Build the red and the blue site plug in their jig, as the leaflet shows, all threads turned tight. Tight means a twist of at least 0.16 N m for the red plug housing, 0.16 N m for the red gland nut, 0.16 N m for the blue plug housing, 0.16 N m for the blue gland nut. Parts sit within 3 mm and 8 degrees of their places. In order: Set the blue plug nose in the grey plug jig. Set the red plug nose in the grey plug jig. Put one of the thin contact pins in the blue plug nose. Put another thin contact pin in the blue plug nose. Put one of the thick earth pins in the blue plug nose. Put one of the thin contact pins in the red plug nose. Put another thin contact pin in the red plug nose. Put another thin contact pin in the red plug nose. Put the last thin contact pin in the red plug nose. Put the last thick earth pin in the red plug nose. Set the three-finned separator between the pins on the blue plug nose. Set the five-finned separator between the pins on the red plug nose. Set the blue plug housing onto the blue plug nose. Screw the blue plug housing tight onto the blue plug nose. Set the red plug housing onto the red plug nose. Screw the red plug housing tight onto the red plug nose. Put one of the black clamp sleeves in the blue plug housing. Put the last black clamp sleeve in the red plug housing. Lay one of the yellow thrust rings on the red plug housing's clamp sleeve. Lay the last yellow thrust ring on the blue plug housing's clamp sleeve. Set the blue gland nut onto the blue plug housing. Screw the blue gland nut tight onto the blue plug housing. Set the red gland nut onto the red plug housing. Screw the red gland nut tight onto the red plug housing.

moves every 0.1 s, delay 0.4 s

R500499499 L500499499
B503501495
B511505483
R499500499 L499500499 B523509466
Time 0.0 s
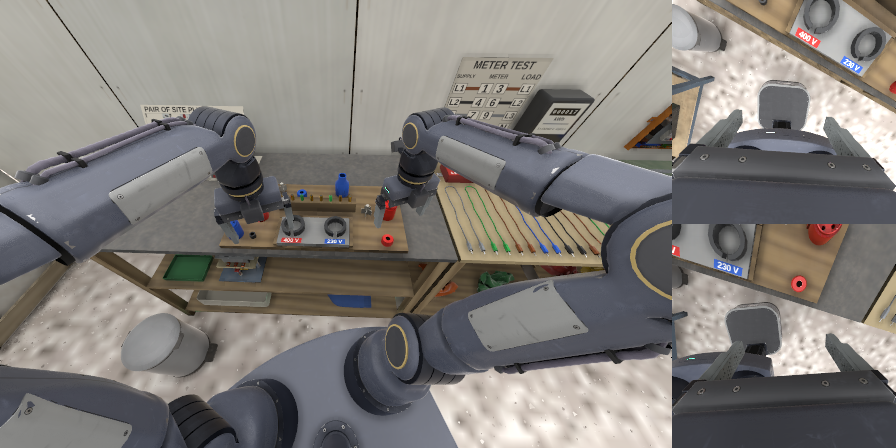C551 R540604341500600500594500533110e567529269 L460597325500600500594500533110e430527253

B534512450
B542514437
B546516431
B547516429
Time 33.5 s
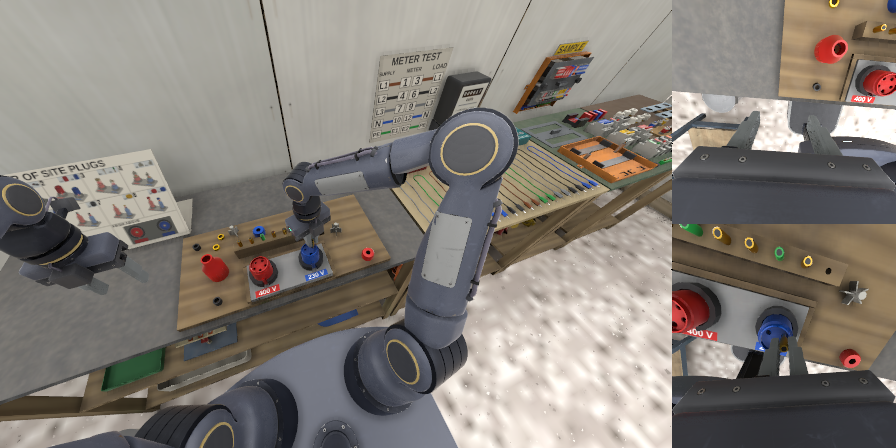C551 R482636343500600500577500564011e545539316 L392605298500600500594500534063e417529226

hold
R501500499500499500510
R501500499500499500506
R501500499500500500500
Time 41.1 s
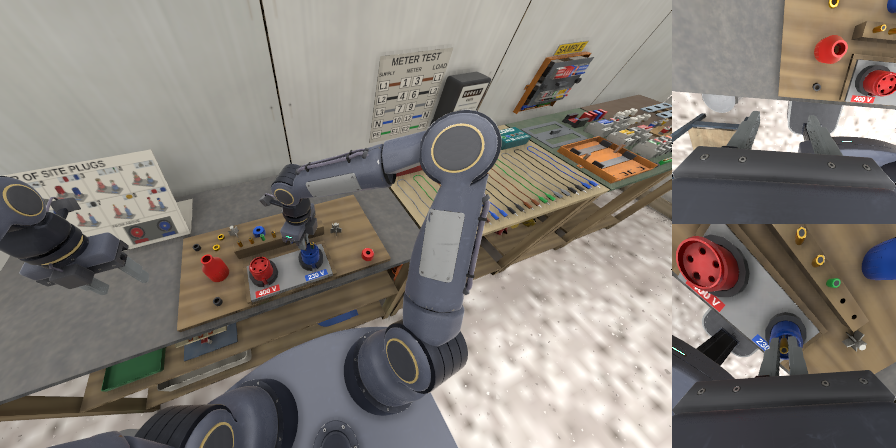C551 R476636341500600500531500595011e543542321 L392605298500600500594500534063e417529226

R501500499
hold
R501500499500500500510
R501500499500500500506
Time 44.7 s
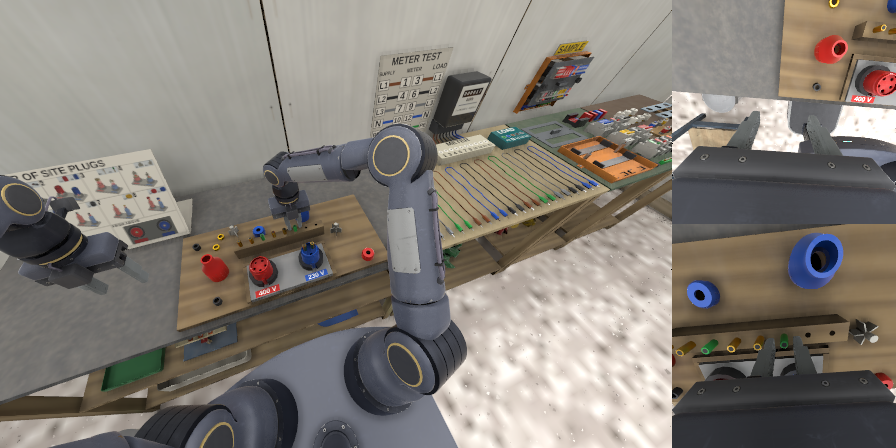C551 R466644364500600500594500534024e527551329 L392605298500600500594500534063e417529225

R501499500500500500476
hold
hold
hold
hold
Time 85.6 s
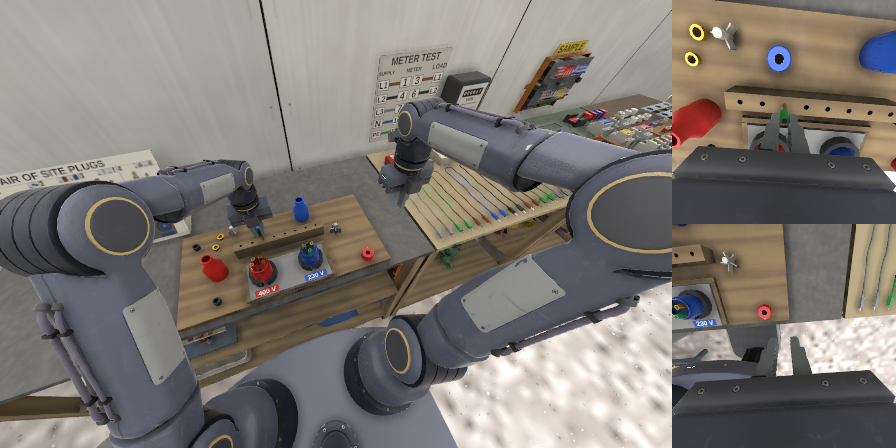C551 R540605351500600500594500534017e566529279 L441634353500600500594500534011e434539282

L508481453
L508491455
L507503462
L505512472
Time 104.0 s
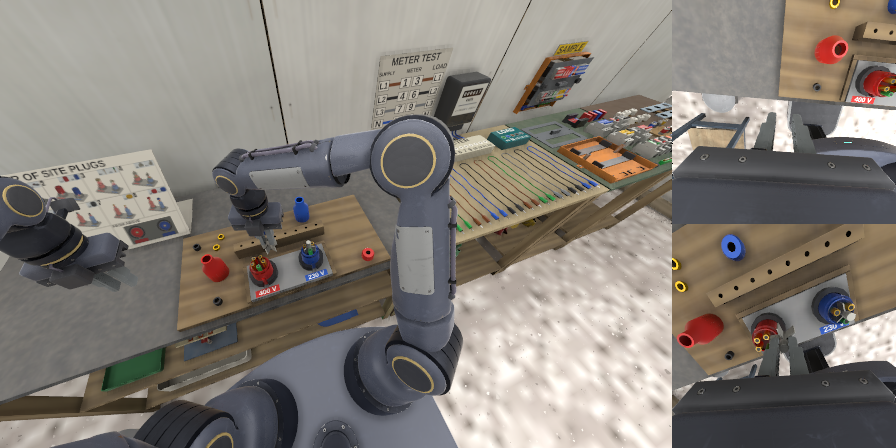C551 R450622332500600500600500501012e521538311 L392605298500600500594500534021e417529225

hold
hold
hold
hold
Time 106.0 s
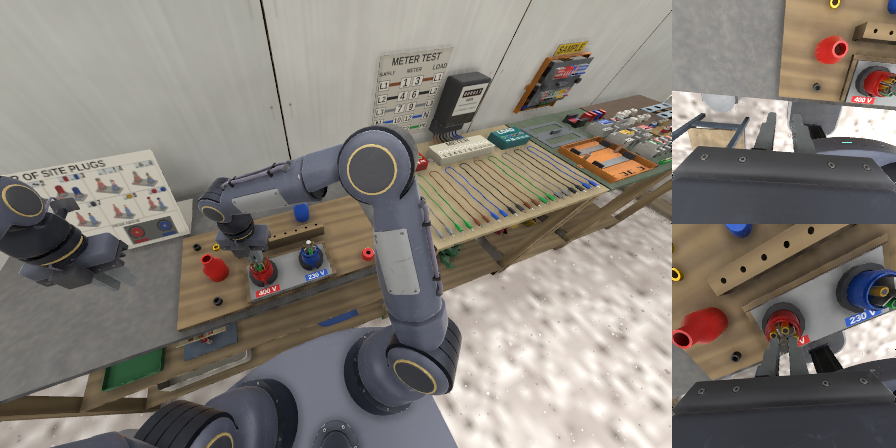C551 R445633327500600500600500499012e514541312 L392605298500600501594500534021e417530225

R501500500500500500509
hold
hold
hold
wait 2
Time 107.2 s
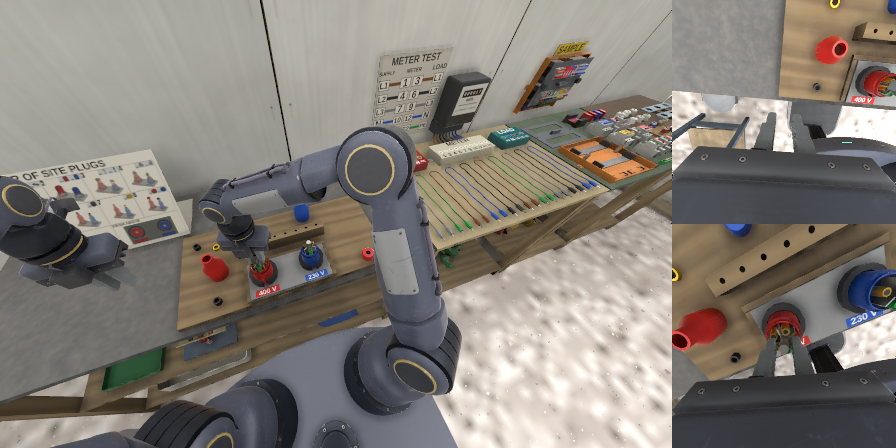C551 R445633328500600500600500499021e515541312 L392605298500600501594500534021e418529225

R514490535500477500538
R517494543500473500500
R518497547500471500500
R518500548500470500500
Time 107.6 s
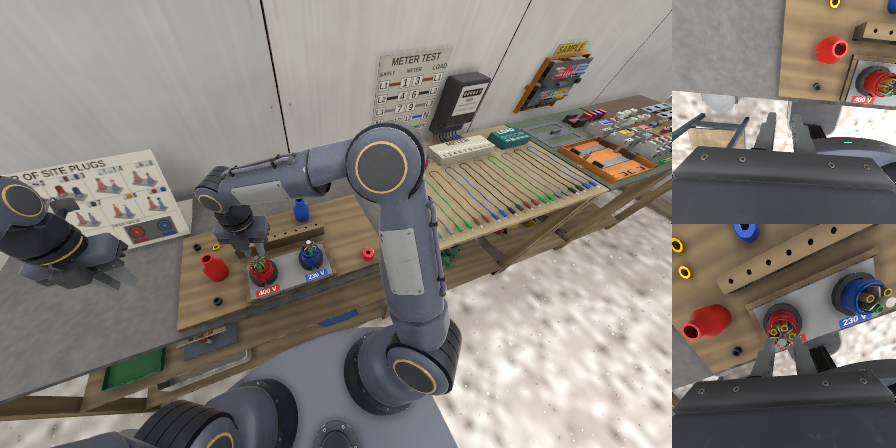C551 R446625331500600500599500510039e518540313 L392605298500600501594500534021e417530225

R518502547501470500500
R519503547501470500500
R519505547500470500500
R518506547500470500500e506523524
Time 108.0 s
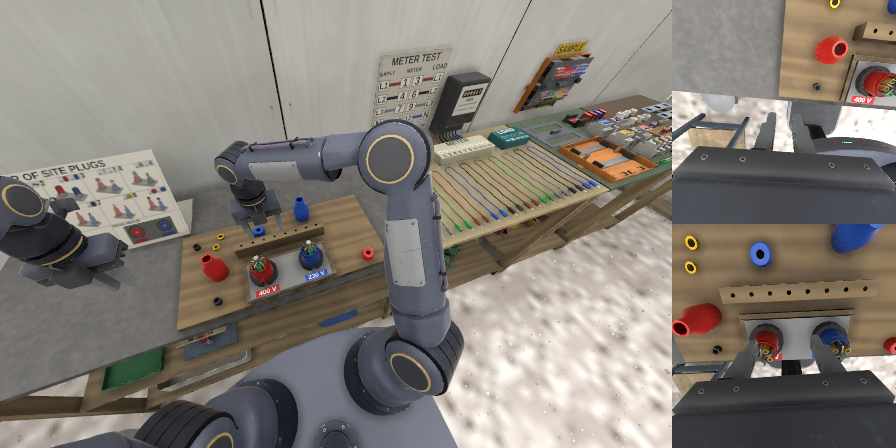C551 R453623349500600499588500547069e523544321 L392605298500600501594500534021e417530225

R518508547500469500500
R517509544501471500500
R515510539501474500500
R511510529501480500500
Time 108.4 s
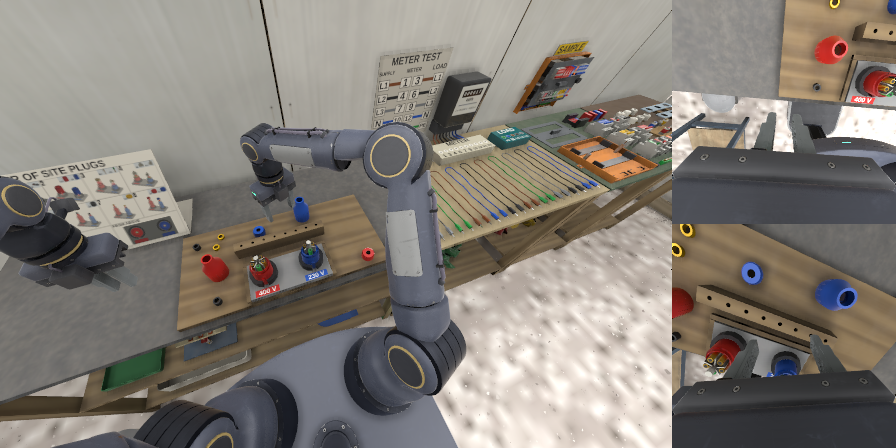C551 R460625369500600499561500579069e526552330 L392605298500600501594500534021e417530225

R508510519500485500500
R505506509
hold
R500499499501500500500
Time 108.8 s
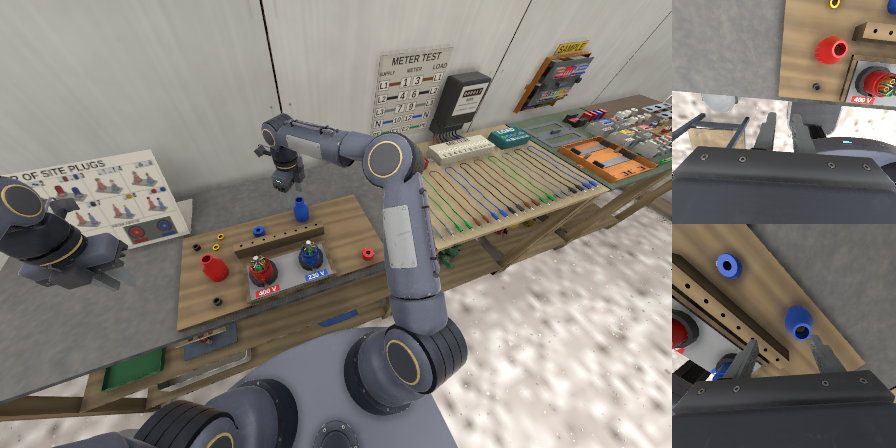C551 R466629386500600500526500597069e526561337 L392605298500600501594500534021e417530225

R500499499
R500501499
R501512498
R501524497
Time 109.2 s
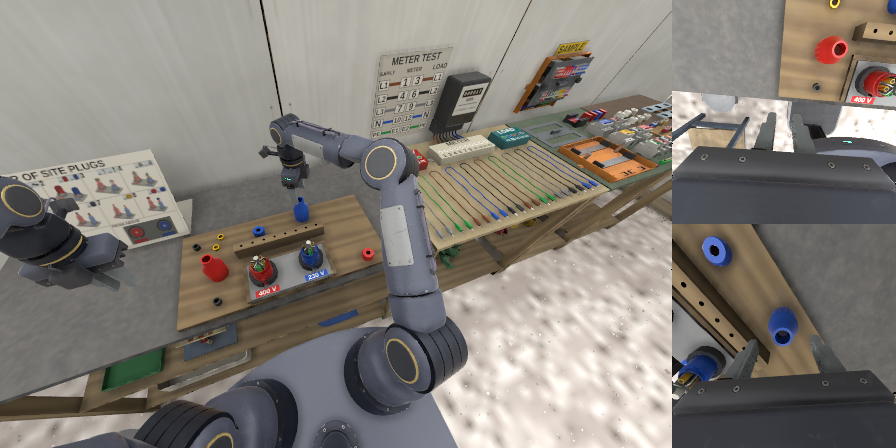C551 R468631390500600500517500599069e526563338 L392605298500600501594500534021e417530225

R501534498
R501537499
R501535499
R501528499
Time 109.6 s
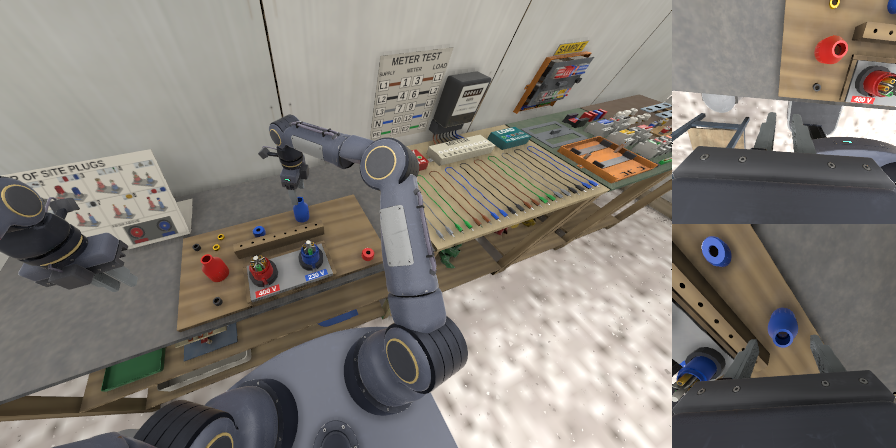C551 R468634390500600500517500599069e526564339 L392605298500600501594500534021e417530225

R501517499
R501507499
R500501499
hold
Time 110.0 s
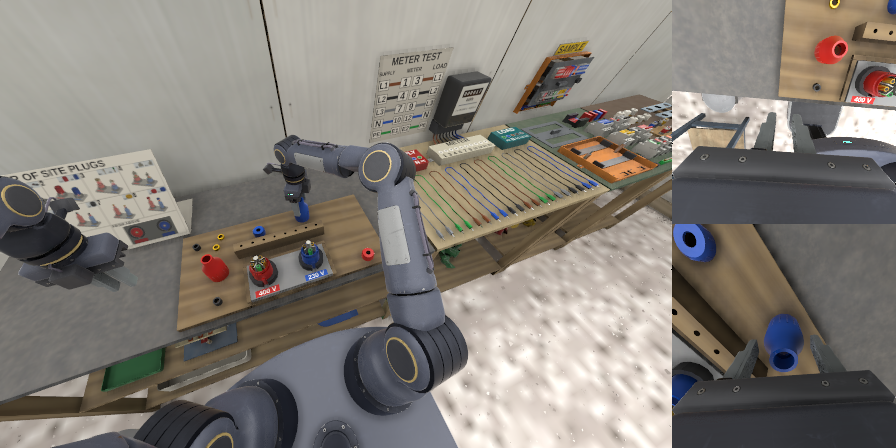C551 R468649389500600500517500599069e526568342 L392605298500600501594500534021e417530225

R500499499500500501460
R501499499500500501460
R501499499500500500460
hold
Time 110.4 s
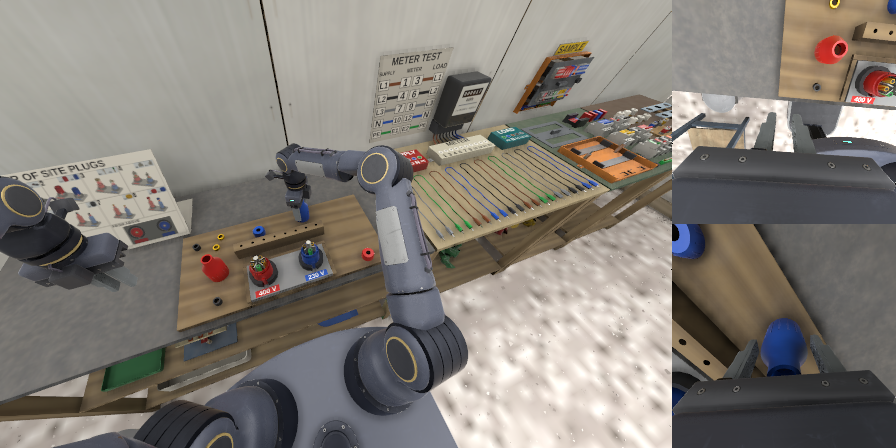C551 R468652389500600500517500599069e526569342 L392605298500600501594500534021e417530225

R501499500500500500460
R501499500500500500490
R501499500500500500490
R500499499500500500490
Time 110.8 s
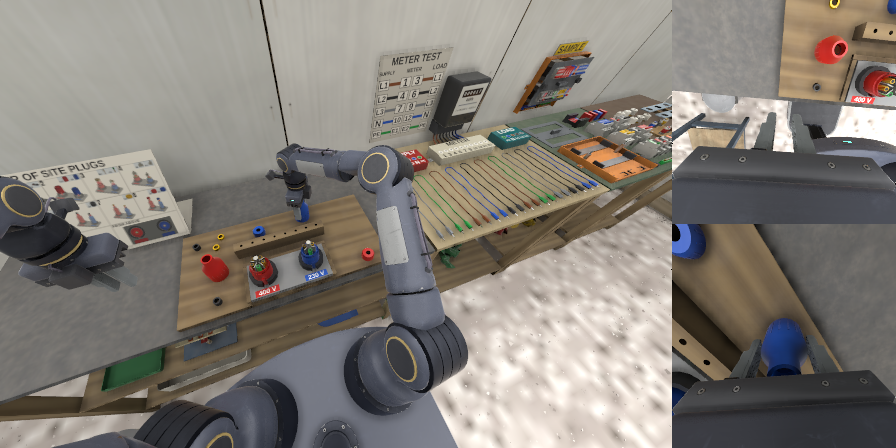C551 R468652389500600500517500599054e526569342 L392605298500600501594500534021e417530225

hold
hold
R501499499
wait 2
R501488497500494500500
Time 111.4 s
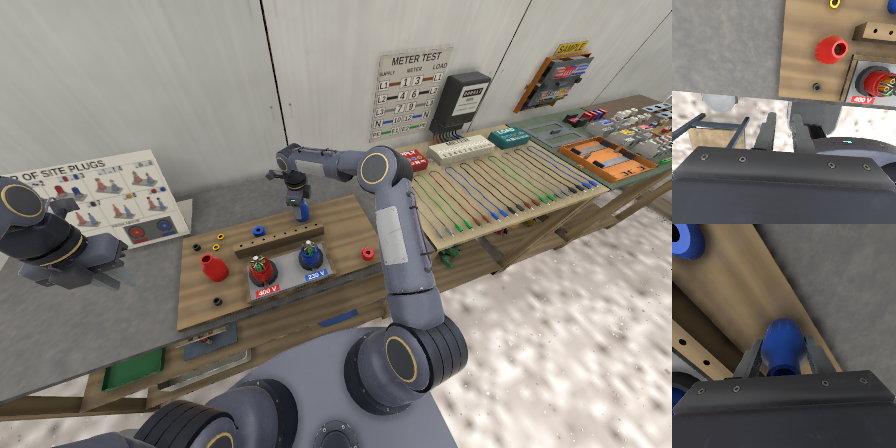C551 R468652389500600500517500599054e526569342 L392605298500600501594500534021e417530225

R502476494500488500500
R504464486501480500500e514483493
R507461477500474500500e519479490
R509460469500469500500
R510464464500469500500
R511467460500468500500
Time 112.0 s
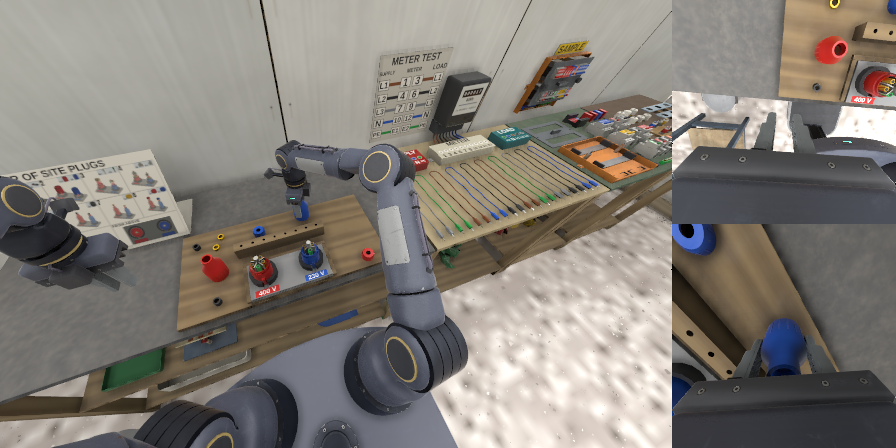C551 R468646388500600500506500600054e528565340 L392605298500600500594500534021e417529225

R512470457499468500500
R512474456499468500500
R512476454500468500500
R512480453500469500500
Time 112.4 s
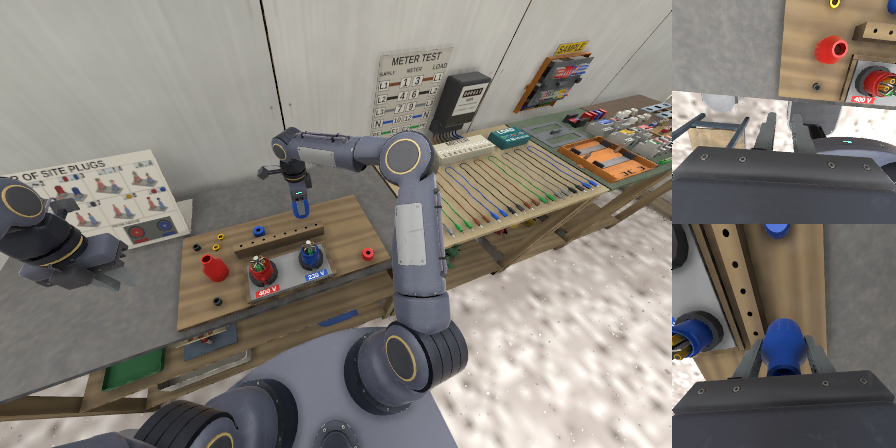C551 R471631375500600501464499593054e538554333 L392605298500600500594500534021e417530225

R512483454500471499500
R511490460499475499500
R508497467499479500500
R506504479499484500500e509500497
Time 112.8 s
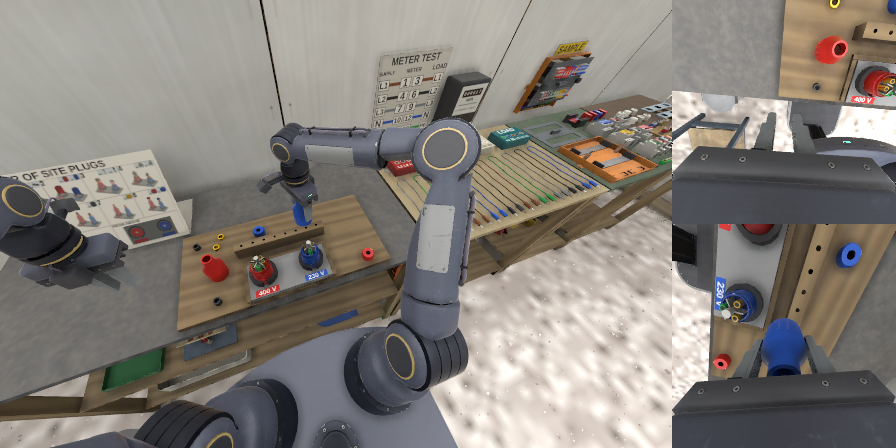C551 R476621357499600501426499567054e548546324 L392605298500600500594500534021e417529225

R504508487500489500500
R502507494500494500500
hold
hold
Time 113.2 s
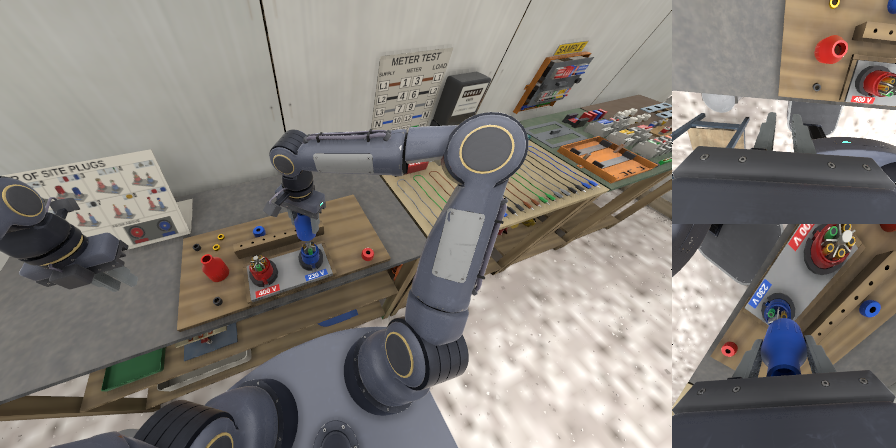C551 R479618342500600500408500539054e553542319 L392605298500600501594500534021e417530225

hold
hold
hold
R500499499
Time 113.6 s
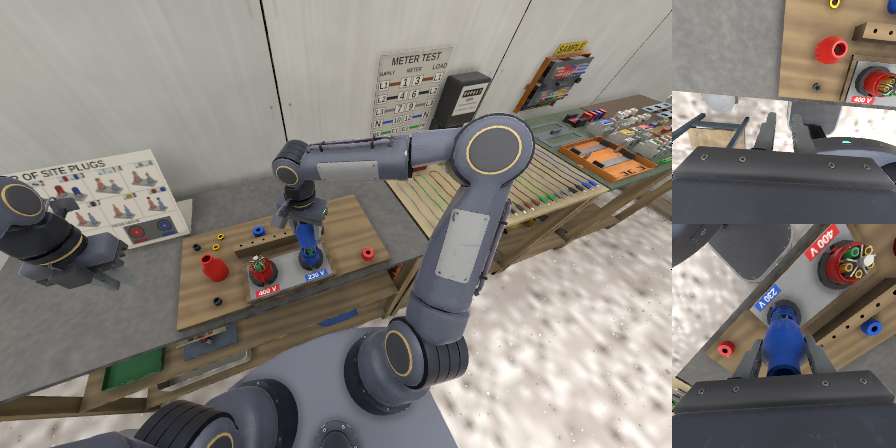C551 R480620340500600500405500531054e553543320 L392605298500600501594500534021e417529225

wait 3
R501505499
R501510499
R501515499
R501517499
R500517499
R501515499
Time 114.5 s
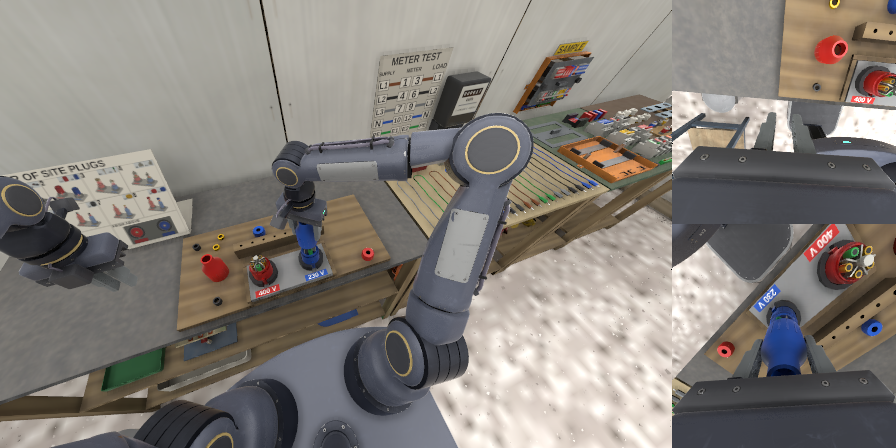C551 R480622340500600500405500532054e553543320 L392605298500600501594500534021e417529225

R501510499
R501507499
R500505499
R500504499
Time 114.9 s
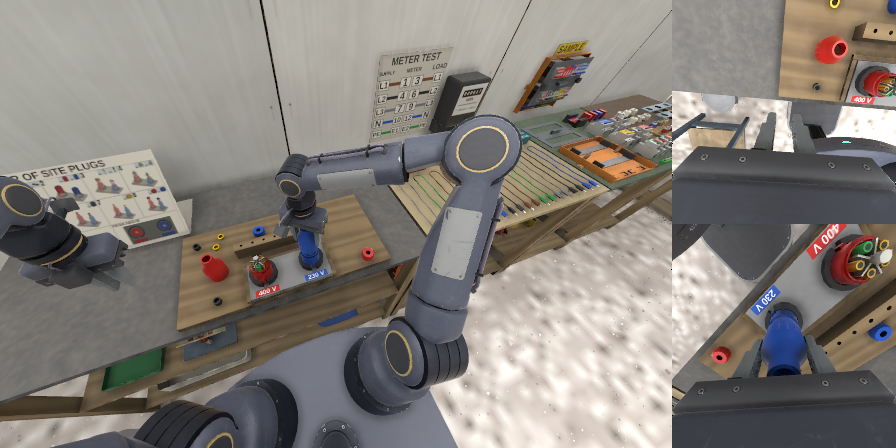C551 R480629340500600500405500531054e552545323 L392605298500600501594500534021e417529225

hold
hold
R501502499500508501500
R501503499500518501500
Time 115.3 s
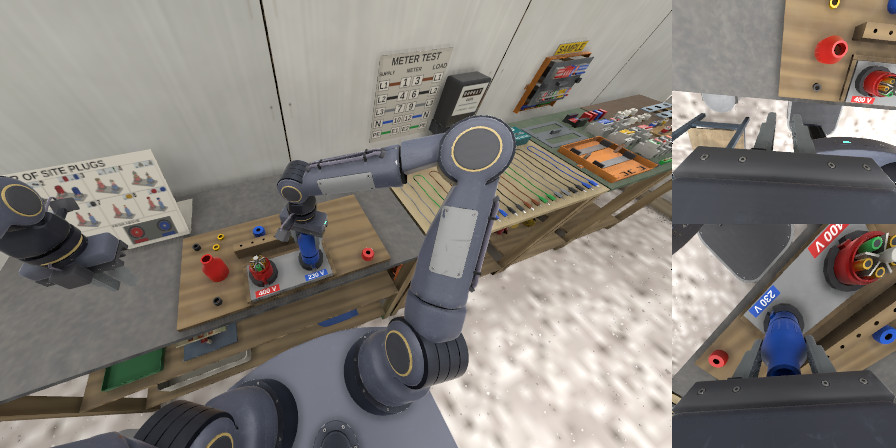C551 R480632340500600500405500532054e551546324 L392605298500600501594500534021e417530225

R500503499500534500500
R500503499500549500500
R501503499500557500500
R501503499500559500500
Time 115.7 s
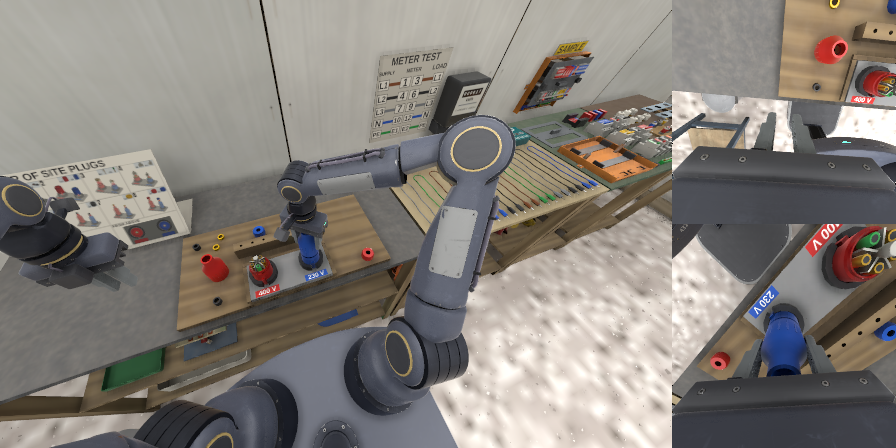C551 R480632340500600500409500542054e551545323 L392605298500600501594500534021e417530225

R501502499500558500500e494493492
R501502499500558500500
R501502498500559500500
R501502498500559500500 L501499499
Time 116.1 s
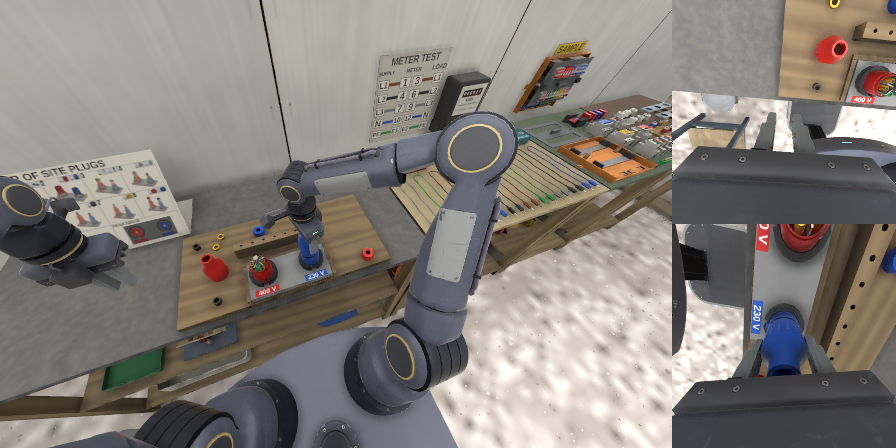C551 R480632340500600500462500592054e548541319 L392605298500600501594500534021e417529226

R501502498500558500500
R501502498500559500500
R501502498500558500500
R501502498500559501500
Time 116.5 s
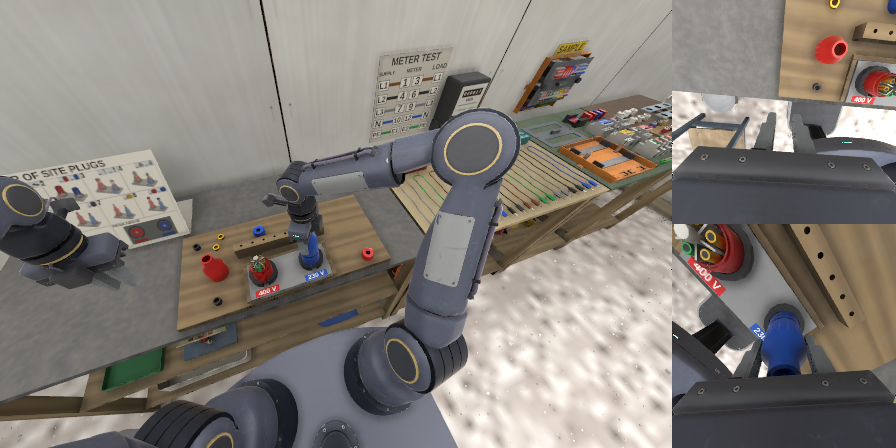C551 R480632340500600500541500591054e545538315 L392605298500600500594500534021e417529225

R501502498500558501500
R500502498499558500500
R500502498499558500500e493497495
R500502498500558501500
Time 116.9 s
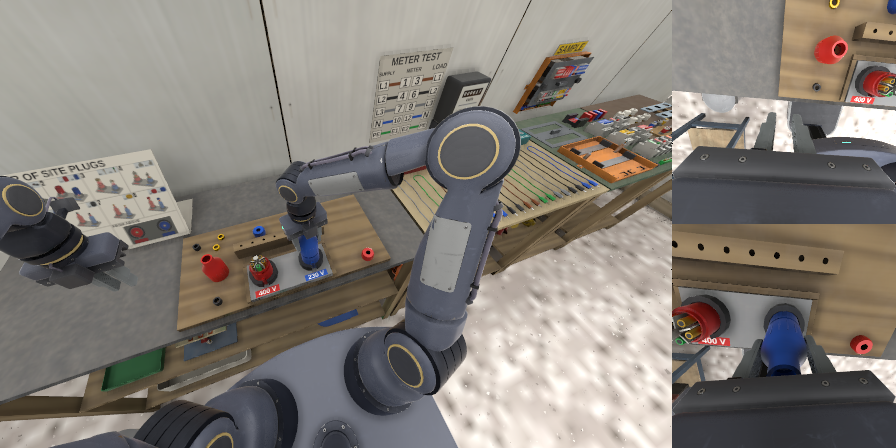C551 R480632340500600501595500532054e542535311 L392605298500600501594500534021e417529225

R500501498500559501500
R500501498500560501500
R500501498500559501500
R500501498500555501500
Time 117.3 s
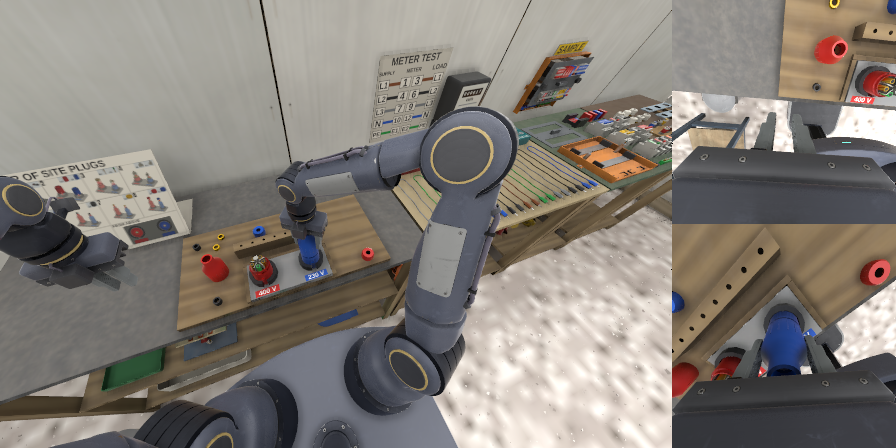C551 R480632340500600500588500453054e539534308 L392605298500600501594500534021e417529225

R500501499500536500500
R500501499500515500500
hold
R500501499500501501500
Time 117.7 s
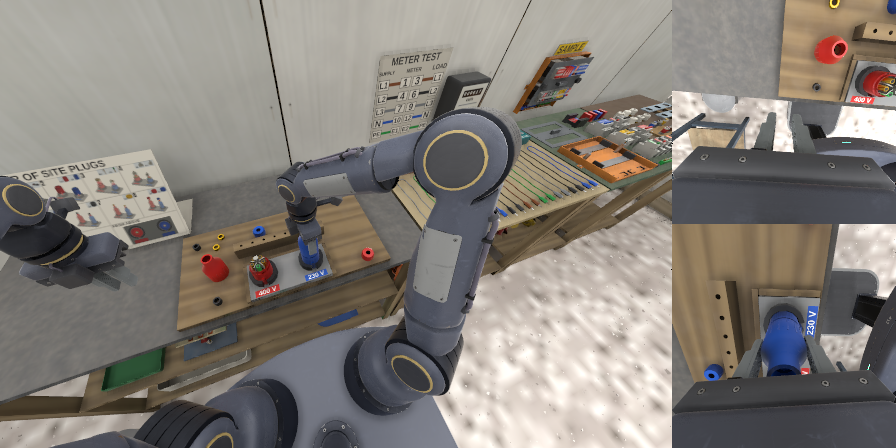C551 R480632340500600501527500404054e536532304 L392605298500600500594500534021e417529225

hold
R500501499500500501510
R500501499500500500509
hold
